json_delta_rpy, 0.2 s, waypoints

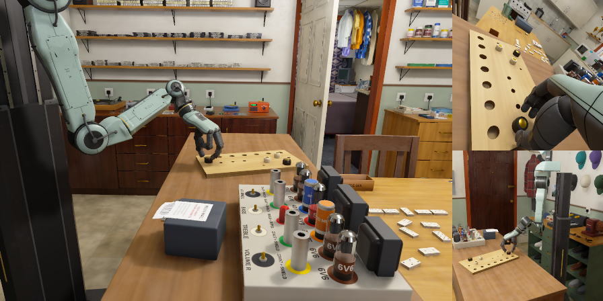R 378 361 51, 5 0 -100, 100 -8 5, 35, tips 19 29 148, 31 83 150, 8 82 150, -14 49 80. Base. Camera 863 -609 388, -38 88 -29, 92 40 1

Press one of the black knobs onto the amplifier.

{"arm": {"position": {"x": 0.0, "y": 0.1, "z": -10.1}, "rotation": {"roll": 0.1, "pitch": -0.1, "yaw": 0.0}, "grip": 0.24, "thumb": {"thumb_x": 0.0, "thumb_y": 2.2, "thumb_z": 0.0}, "index": {"index_x": 0.0, "index_y": -4.0, "index_z": 0.0}, "middle": {"middle_x": 0.0, "middle_y": -5.0, "middle_z": 0.0}, "ring": {"ring_x": 0.0, "ring_y": 0.0, "ring_z": 0.1}}}
